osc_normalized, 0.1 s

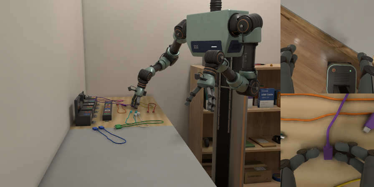R 337 -432 805, 29 -15 -94, -40 -92 3, 29, tips 0 -24 130, 12 22 131, -12 22 131. L 415 235 950, 41 0 -91, 0 -100 0, 126, tips 0 75 145, 12 -74 147, -12 -74 147. Base. Camera 1347 1128 1228, -55 -81 -17, -83 56 -1

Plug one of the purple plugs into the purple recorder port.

[0.007, -0.005, 0.006, -0.015, -0.022, -0.001, 0.54, 0.000, 0.000, 0.000, 0.000, 0.000, 0.000, 0.000, 0.000, 0.000, 0.000, 0.000, 0.000, 0.000, 0.000, 0.000, -1.00, 0.000, 0.000, 0.000, 0.000, 0.000, 0.000, 0.000, 0.000, 0.000, 0.000, 0.000, 0.000]
